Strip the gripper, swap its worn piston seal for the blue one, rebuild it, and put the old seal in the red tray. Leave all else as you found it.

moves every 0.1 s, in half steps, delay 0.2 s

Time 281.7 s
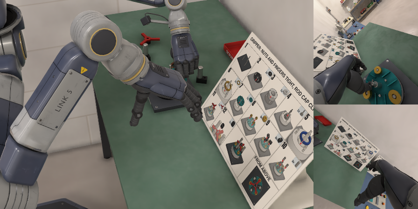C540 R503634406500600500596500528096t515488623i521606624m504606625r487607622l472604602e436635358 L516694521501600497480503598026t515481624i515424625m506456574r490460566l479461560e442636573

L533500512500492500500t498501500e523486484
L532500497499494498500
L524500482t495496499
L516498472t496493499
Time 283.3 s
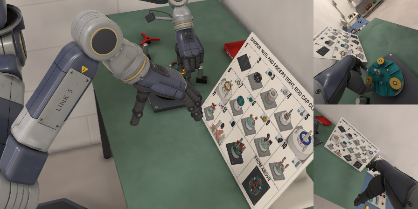C540 R503634406500600500596500528096t515488623i521606624m504606625r487607622l472604602e436635358 L521695527501600496472504596033t518488625i515424625m506456574r490460566l479461560e442635574

L507494458t498492499
L495492450t501490499e510494490
L467494460500500500500t504491500
L443496485t503497500
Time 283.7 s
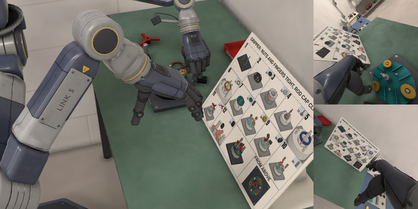C540 R503635406500600500596500528096t515488623i521606624m504606625r487607622l472604602e436635358 L525695523501600497472504596033t510488624i515424625m506456574r490460566l479461560e447635569

L454498523t502501501
L479500551t502503500
L508502550
L527504532
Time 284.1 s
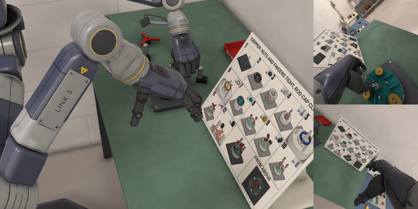C540 R503634406500600500596500528096t515488623i521606624m504606625r487607622l472604602e436635358 L517694521501600497472503596026t514481624i515424625m506456574r490460566l479461560e441636575

L531504513e528486477
L530500499t496500500
L523498484
L517498470t495494500
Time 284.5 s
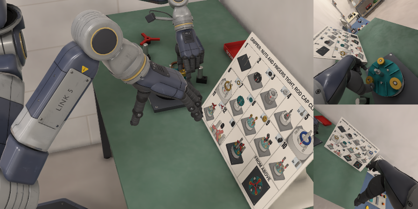C540 R503634406500600500596500528096t515488623i521606624m504606625r487607622l472604602e436635358 L521695527501600497472503596032t519487624i515424625m506456574r490460566l479461560e443635574

L508494457t498491500
L495492450t501489500
L467492460t504490500
L443496485t503498500
